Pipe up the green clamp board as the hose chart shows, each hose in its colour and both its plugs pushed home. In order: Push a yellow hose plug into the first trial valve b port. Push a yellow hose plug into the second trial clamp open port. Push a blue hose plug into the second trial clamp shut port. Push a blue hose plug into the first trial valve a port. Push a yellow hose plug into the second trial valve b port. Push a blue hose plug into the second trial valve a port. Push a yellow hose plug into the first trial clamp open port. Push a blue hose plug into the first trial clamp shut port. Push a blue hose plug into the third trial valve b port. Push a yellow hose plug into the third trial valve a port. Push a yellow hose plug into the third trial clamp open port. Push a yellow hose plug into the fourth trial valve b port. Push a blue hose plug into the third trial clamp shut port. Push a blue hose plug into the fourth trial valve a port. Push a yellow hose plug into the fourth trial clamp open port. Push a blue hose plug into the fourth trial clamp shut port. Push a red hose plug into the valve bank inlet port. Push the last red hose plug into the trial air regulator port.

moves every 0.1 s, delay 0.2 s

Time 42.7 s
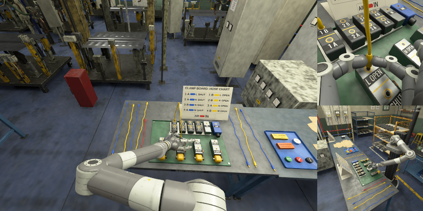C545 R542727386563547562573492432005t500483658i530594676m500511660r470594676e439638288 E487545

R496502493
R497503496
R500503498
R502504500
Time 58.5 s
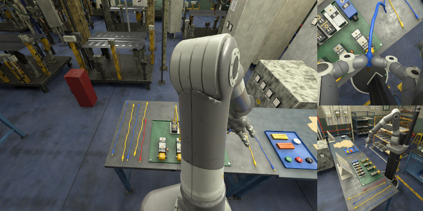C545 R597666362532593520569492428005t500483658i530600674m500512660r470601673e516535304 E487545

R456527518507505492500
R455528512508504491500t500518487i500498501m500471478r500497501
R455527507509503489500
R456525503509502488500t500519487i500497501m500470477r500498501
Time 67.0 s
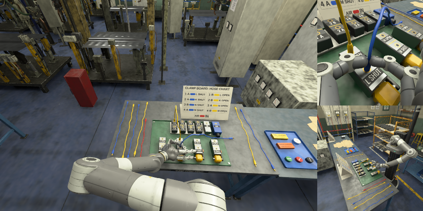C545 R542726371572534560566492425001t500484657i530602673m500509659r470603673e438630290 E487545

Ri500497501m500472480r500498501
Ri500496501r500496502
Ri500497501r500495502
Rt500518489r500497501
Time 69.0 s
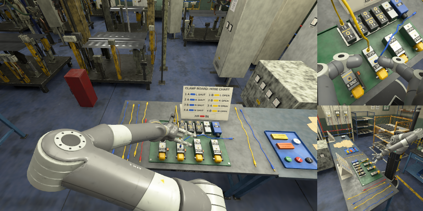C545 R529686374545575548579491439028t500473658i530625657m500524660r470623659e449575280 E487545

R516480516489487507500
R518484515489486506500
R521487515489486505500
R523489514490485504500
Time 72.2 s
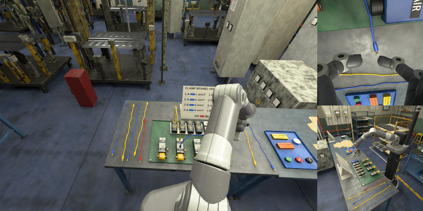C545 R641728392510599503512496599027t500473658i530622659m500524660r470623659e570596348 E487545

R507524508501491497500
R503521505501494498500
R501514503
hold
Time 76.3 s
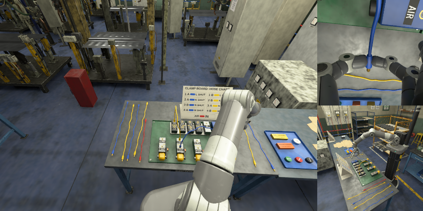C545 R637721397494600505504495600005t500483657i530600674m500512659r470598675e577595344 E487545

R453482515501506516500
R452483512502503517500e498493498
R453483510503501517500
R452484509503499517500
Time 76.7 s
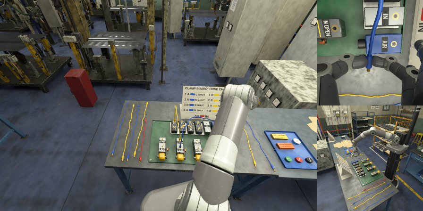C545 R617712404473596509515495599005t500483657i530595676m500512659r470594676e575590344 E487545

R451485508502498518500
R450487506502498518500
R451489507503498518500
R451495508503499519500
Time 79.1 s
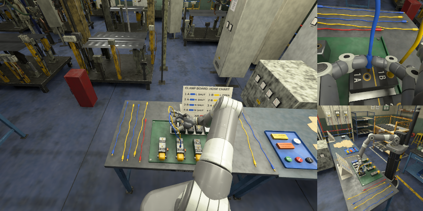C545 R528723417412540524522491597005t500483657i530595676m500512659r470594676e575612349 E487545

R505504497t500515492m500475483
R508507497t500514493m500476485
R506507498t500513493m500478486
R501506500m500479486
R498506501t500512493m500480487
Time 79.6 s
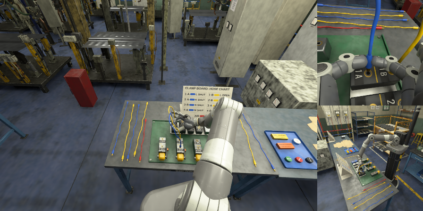C545 R531726416412540524522491597006t500483657i530595676m500512659r470594676e576615349 E487545

R497505501t500512494
Rt500511494m500481488
hold
hold
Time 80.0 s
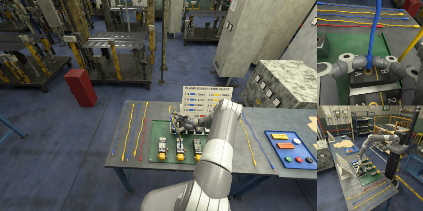C545 R530727417412540524522491597006t500483657i530595676m500512659r470594676e576616349 E487545

hold
hold
R503502500t500511495
R506501499
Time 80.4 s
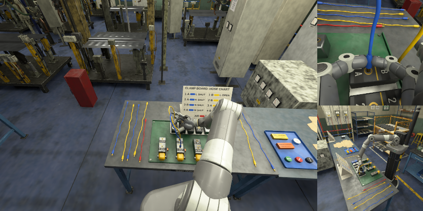C545 R530727417412540524523491597006t500483657i530595676m500512659r470594676e576616349 E487545

R508501499
R508502499
R507502499
R507501499
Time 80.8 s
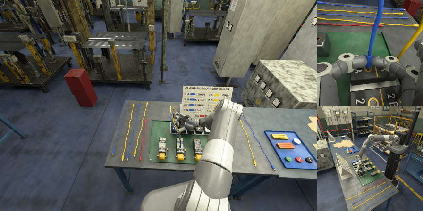C545 R533727416412540524523491597006t500482658i530595676m500511659r470594676e577617349 E487545

R505502499
R502503499
R500504500
R498505500
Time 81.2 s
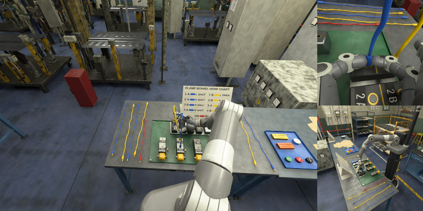C545 R534728416411540524523491597006t500482658i530595676m500512659r470594676e578617348 E487545

R498505500
R498504500
hold
hold
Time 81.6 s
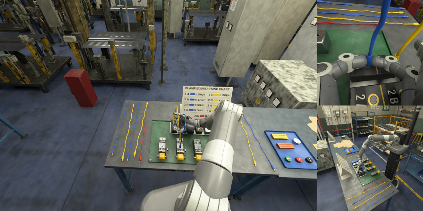C545 R533729416412540524523491597006t500482658i530595676m500511659r470594676e578618349 E487545

hold
hold
hold
hold
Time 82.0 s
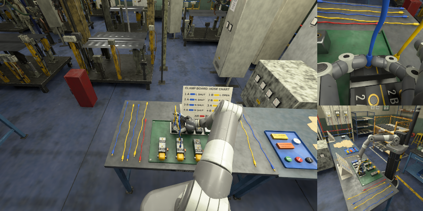C545 R533729416412540524523491597006t500482658i530595676m500511659r470594676e577618349 E487545

Rt500512493m500482489
hold
hold
hold
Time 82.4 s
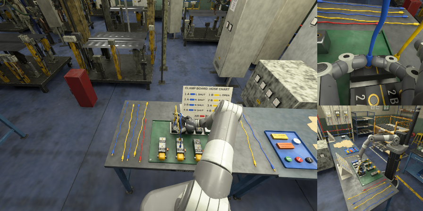C545 R533729416412540524523491597006t500482658i530595676m500512659r470594676e577618349 E487545

R500502500t500510494m500484490
R500501500t500505497m500492496
R499499500t500499500m500500501
R499496500t500498500m500502500
R498491501t500497500m500503500
R498488501t500496500m500503499
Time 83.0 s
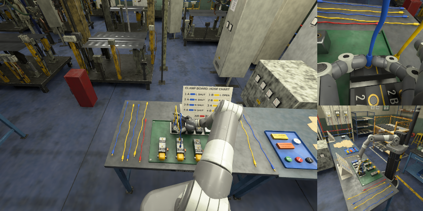C545 R533728416412540524523491597009t500481658i530595676m500513661r470594676e577617348 E487545

R499492500t500493500i500511494m500509500r500511495
Rt500496500i500517491m500508500r500516491
R500500500i500517490r500521488
Ri500515490r500519487
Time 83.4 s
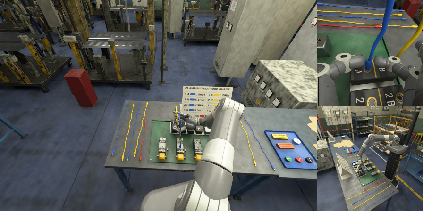C545 R532725416412540524523491597022t500475658i530604672m500520660r470603672e577614348 E487545

Rt500507500i500515488m500496500r500515489
R499499501m500495500
R499499503t500505500m500495500e495499502
Rt500503500i500503498m500495500
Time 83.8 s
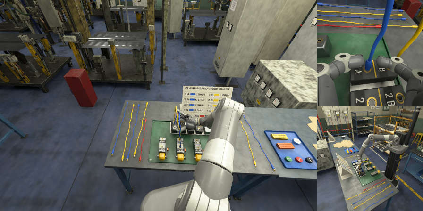C545 R532725416412540524523491597019t500478658i530620660m500521660r470622659e577614348 E487545

Rt500502500m500495500
Rt500498500m500495500
Rt500497500m500495500
Rm500495500
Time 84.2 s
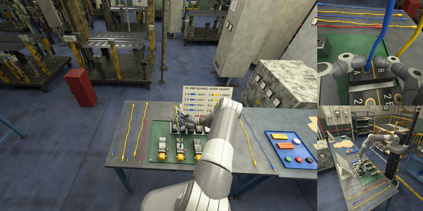C545 R532725417412540524522491597009t500481658i530625656m500514660r470625657e576614349 E487545

Rm500495500
R500502500m500495500
R500505499m500495500
R499506499t500505498i500499501m500496497r500499500
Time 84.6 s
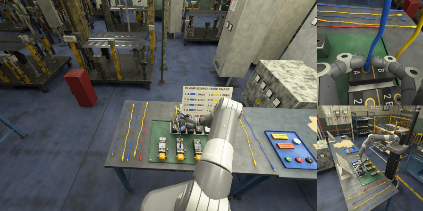C545 R532725417412540524522491597007t500479658i530625657m500509660r470625657e576614349 E487545

R499507500t500512494i500494505m500485490r500496503
R499508500t500519490i500493506m500475481r500493506
R499510499t500521488i500492506m500471477r500492506
R499509499t500520489i500492506m500471478r500492506
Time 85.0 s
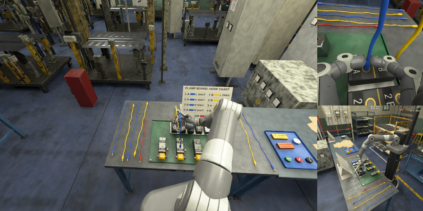C545 R532726418412540524523491597004t500481657i530620661m500508660r470621660e576616350 E487545

R499507500i500492506r500492506
Ri500492505m500471479r500492505
Ri500492505r500492505
Ri500492505r500492505
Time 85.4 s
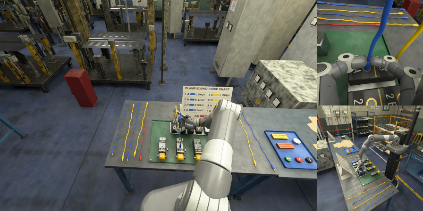C545 R532728418412540524523491597003t500482656i530611668m500508659r470611668e576617350 E487545

Ri500492505r500492505
Rt500518490i500493504r500493504
R500503500t500513493i500502499m500481486r500502499
R501501500t500501499i500515490m500500496r500516490
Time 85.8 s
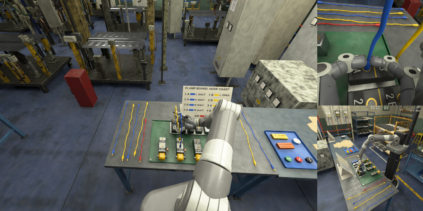C545 R532728418412540524523491597003t500482656i530602673m500508659r470602673e576617350 E487545

R506497499500500500500t500493501i500522484m500514500
R513492497500500499500t500491502i500516489m500516501r500516489
R521483494500500498500t500491502i500510492m500515502r500511491
R525475490499500497500t500496501i500505496m500506501
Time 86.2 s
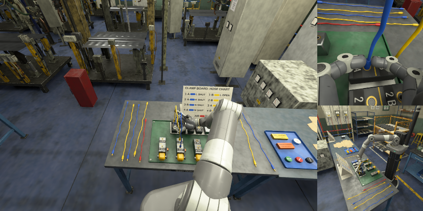C545 R535726416412541524523491597018t500477657i530620661m500519659r470617663e577615348 E487545

R527466488499500496500t500499500
R529461487499501495500i500504496m500499500
R528458486498500494500i500503497
R527457485497500493500
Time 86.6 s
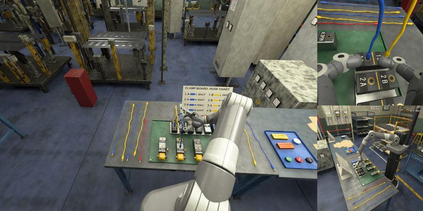C545 R547712412415547525524491597028t500473658i530623659m500525660r470624657e580598343 E487545

R524455486498500492500i500504497e489450484
R523454485498500491500e485451483
R520453486497500491500i500502498
R519452486497501490500
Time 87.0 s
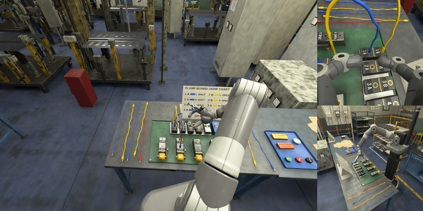C545 R558693405422558525524491597027t500473658i530624657m500524660r470624657e576576336 E487545

R516451486497501489500
R512450486496501488500
R505449487496502486500
R498450489495502484500
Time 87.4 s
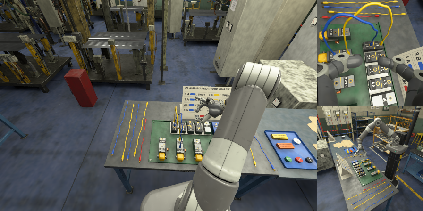C545 R565675399432569524525491596027t500473658i530625657m500524660r470624657e569561328 E487545

R488455492495503483500
R477463496495503483500
R465474500494504483500
R455484503494505483500
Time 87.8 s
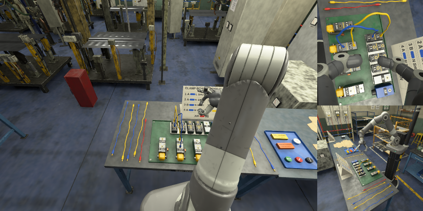C545 R561653395454586522528491595027t500473658i530625657m500524660r470625657e548539310 E487545

R448493505494506484500
R445500505495506486500
R446507505496506488500
R447513505496507489500
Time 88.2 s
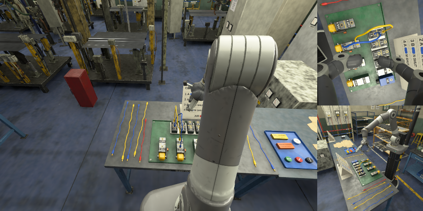C545 R544649396475595518534492594027t500473658i530625657m500524660r470625657e536534304 E487545

R448517504496508491500
R449520502497509493500
R452523498497510494500
R455526496498511496500
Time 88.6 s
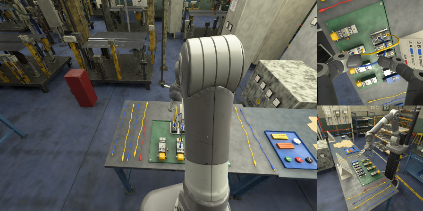C545 R519657398493599513546492589027t500473658i530625657m500524660r470625657e520535305 E487545

R457530493499512497500
R459532490499513498500
R463534487500514500500
R466536485500515501500
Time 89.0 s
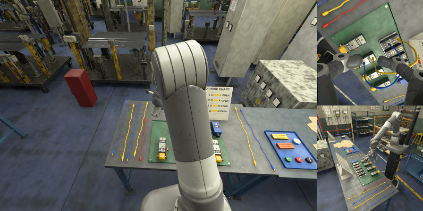C545 R502668395500599510559492580027t500473658i530625657m500524660r470625657e510539309 E487545

R469538483501516501500e468515503
R470539482501516501500e467516502
R471540480501516501500e470517502
R474540479502517501500
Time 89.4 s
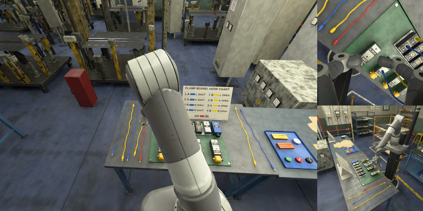C545 R485686388502599510578492562027t500473658i530625657m500524660r470625657e493547312 E487545

R476540479501518501500
R477539479500518500500
R477538480500518500500
R477537481499518500500
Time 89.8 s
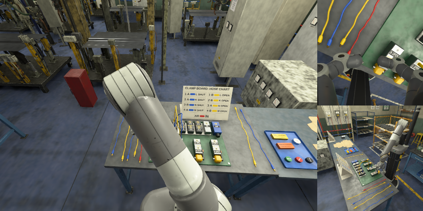C545 R474704379505599510592492538027t500473658i530625657m500524660r470625657e479557312 E487545

R478536482497517499500
R479535483496517499500
R479534485495516500500
R481533487495514500500
